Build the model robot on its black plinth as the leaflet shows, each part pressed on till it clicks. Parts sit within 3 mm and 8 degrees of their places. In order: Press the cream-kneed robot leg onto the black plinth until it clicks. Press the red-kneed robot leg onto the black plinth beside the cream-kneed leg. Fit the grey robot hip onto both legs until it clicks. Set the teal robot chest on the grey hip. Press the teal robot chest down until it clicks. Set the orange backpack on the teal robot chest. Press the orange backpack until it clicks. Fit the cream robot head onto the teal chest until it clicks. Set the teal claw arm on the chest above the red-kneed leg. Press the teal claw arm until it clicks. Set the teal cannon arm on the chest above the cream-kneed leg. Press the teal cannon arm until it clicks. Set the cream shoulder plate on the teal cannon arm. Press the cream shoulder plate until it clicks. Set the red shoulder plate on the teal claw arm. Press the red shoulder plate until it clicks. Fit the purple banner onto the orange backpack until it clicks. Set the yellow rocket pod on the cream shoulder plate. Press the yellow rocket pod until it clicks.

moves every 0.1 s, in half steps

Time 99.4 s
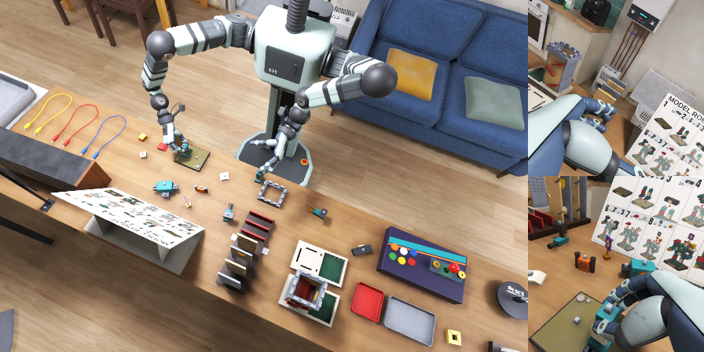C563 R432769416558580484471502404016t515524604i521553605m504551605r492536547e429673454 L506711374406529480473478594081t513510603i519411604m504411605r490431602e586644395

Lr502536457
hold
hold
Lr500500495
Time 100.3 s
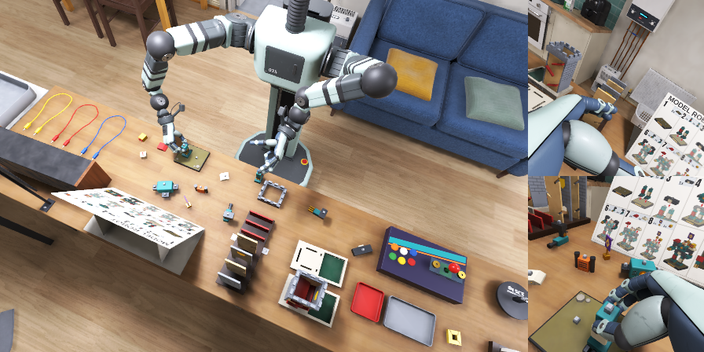C563 R432769417558580484471502404016t516524604i521553605m504551605r492536547e429673454 L506711374406529480473478594081t513511603i520411604m505411605r492466556e586644395

R504494501t501512497i499495499m500494498 L502500494501504496500t500496501i500507501m500504500
R504492501t499500500i501500500m501500500 L500498484501510490500t500493501i500510501m500508500
R504492501t500499500i501500500m500501500 L499496473499518483500t500490501i500510500m500510500
Ri500501500 L496496465500524476500t500489500i500510500m500511500
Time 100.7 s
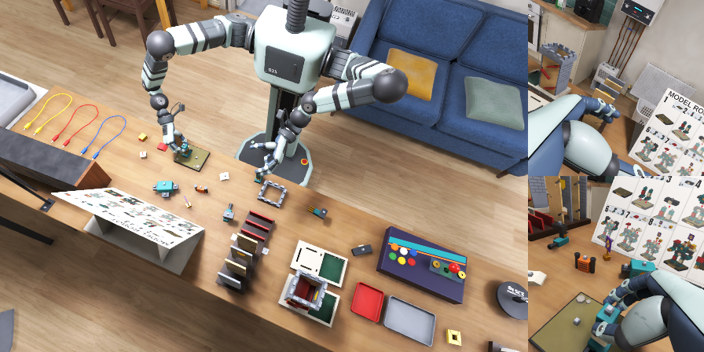C563 R432769416558579484471501404020t515521605i521554605m504553605r492536547e429673454 L505711370408536487478480596071t513503604i520422606m505418605r492466556e597648394

Rt501500499m500501499 L493496462498526475500t500489500i500510500m500511500
R499498504t501499499i500502499m500502499 L490498465495528475500t500490500i500504500m500510500
R491488508t500495500i500506500m500507500r500499502 L494510474494528474500t500495500i500504500m500505500
R481472510t499492500i500511500m501510500r500499504 L500524484494526474500t500496500i500502500m500501500
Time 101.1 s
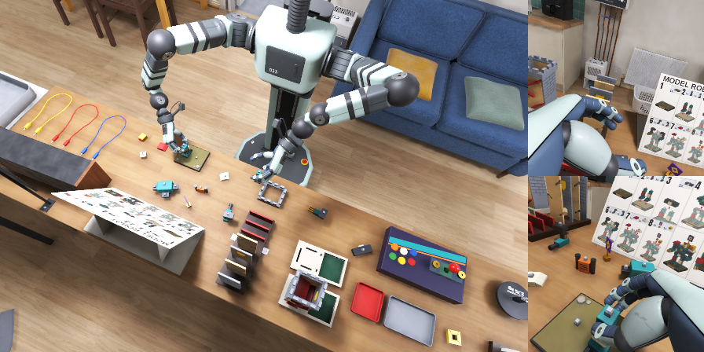C563 R431767417558580484471502404024t515520604i521557605m504556605r492536548e429672454 L504712363416554504495485599049t513492605i520430606m505430605r492466556e603650394

R471450515t498491500i500512500m501511500r500499504 L508540499493526475500t501480497i500511499m500509498r500500498
R463430518t498493500m501508500r500499505e493446542 L515556516491526474500t500499500i500501500m500502500r500500499
R473418516i499503500r500499504e500434543 L522572532491524477500i500498500
R488412511r500499503 L525582545490522481500r500500501
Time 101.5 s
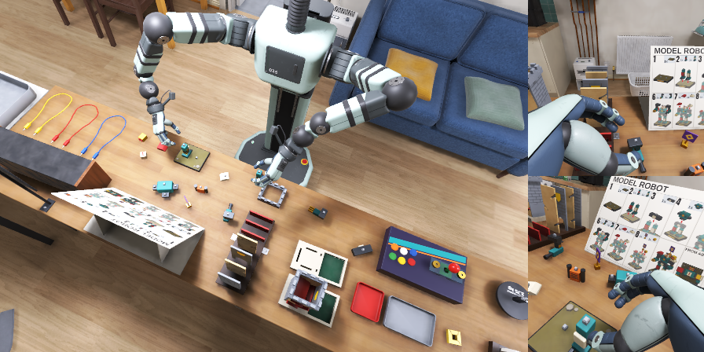C563 R425756420558580484471502404044t514511604i521568605m505567605r492535553e428660461 L506723365428568514510490599036t513483604i520435605m505434605r492466555e603653392

R511416512500498500500r500499502 L528586550489522482500
R532424517500494503500 L529588552489520482500t500501500
R553448530499490504500e534440516 L529588555490518484500
R569474539499488504500e527456518 L529586555489518485500
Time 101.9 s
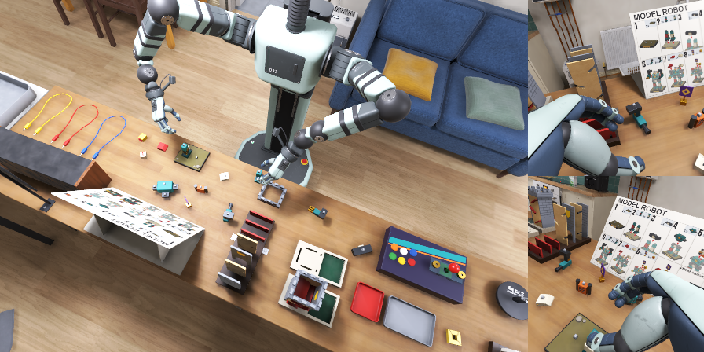C563 R430739424558581486475501403046t513510604i520568605m505568605r492534555e435646465 L512745377442579519525496597045t513490604i520432605m505432605r492466556e601661387

R565490538499490504500e520474507 L525574548491518487500
R550496530500492503500 L520560538491514489500
R528500516500494500500 L515544529494510492500
R510500506 L510532519497508495500
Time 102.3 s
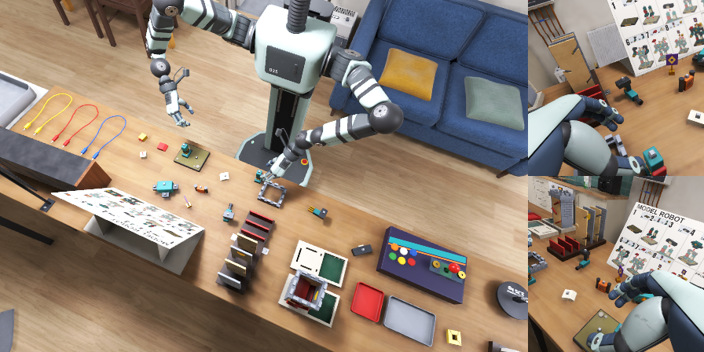C563 R441737430557582489481500402046t513510604i520568605m505568605r492534555e439641466 L517759386450585519535499594045t513490604i520432605m505432605r492466556e599670384

L505518512497504497500
hold
hold
hold
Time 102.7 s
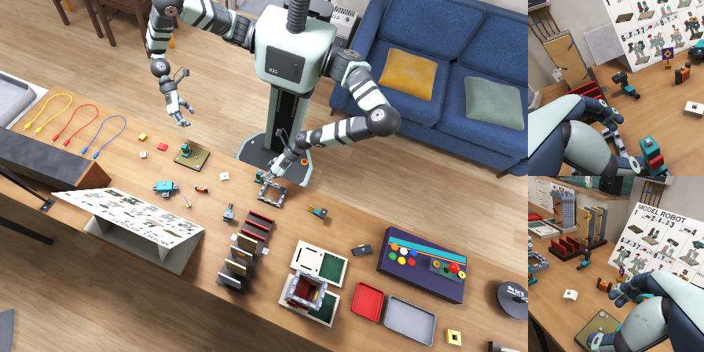C563 R441737430557581489481500402046t513510604i520568605m505568605r492534555e439641466 L518761387452586519537500593045t513490604i520432605m505432605r492466556e599672383

hold
R502500501
R500502503
hold
hold
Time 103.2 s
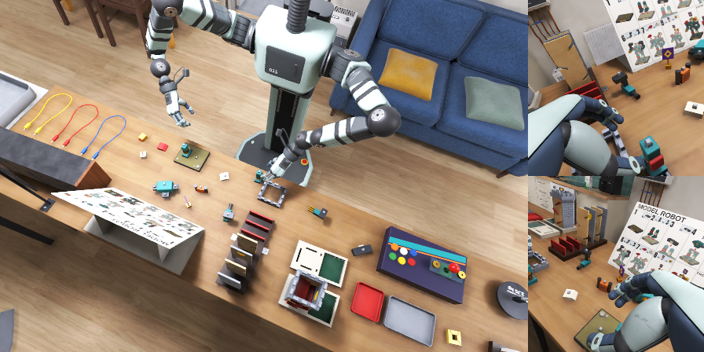C563 R441738431557581489481500402046t513510604i520568605m505568605r492534555e438642466 L517761387452586519537500593045t513490604i520432605m505432605r492466556e599672384

hold
L496510505e495516496
L491522508
L485534511
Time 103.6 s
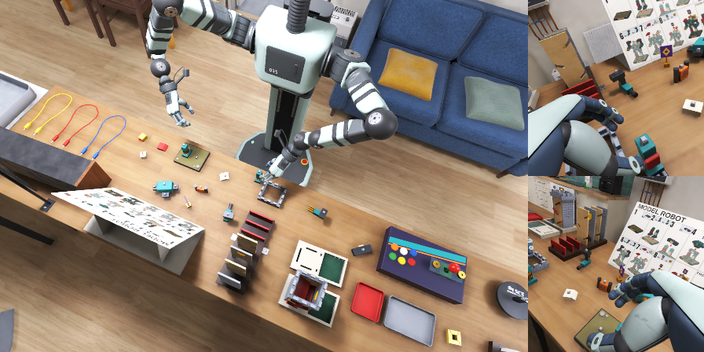C563 R441738431557581489481500402046t513510604i520568605m505568605r492534555e439642466 L516764388452586519537500593045t513490604i520432605m505432605r492466556e598675383

L482538511
L484534510
L488526508
L490518505
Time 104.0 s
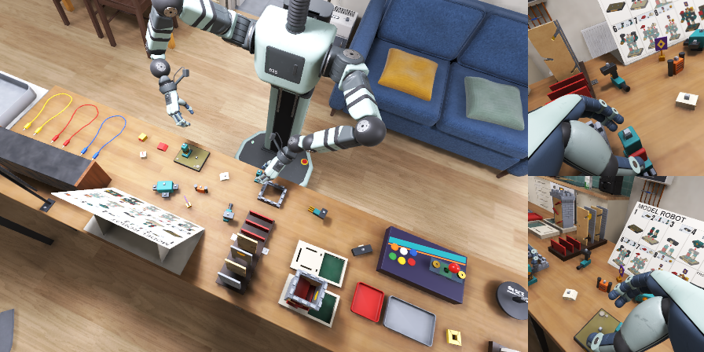C563 R441738431557581489481500402046t513510604i520568605m505568605r492534555e439642466 L512771389452586519537500593045t513490604i520432605m505432605r492466556e592681381

L493512505
hold
hold
hold
R505484491500502503500 Lt500496500i500503500m500504500
